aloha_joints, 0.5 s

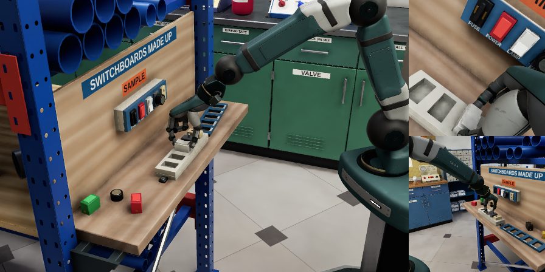R joints 25 12 112 17 17, 567 -204 909, 12 14 -98, 78 -62 0, 22, tips 15 20 124, 15 70 125, 6 45 63. Torso joints 470. Base. Camera 910 936 1551, -30 -83 -47, -94 34 -1
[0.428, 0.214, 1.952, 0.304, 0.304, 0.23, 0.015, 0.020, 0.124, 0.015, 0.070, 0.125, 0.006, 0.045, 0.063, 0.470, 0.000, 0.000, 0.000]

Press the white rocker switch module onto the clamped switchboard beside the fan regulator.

[0.428, 0.238, 1.959, 0.286, 0.304, 0.07, 0.017, 0.056, 0.112, 0.020, 0.037, 0.113, 0.006, 0.045, 0.063, 0.469, 0.000, 0.000, 0.000]
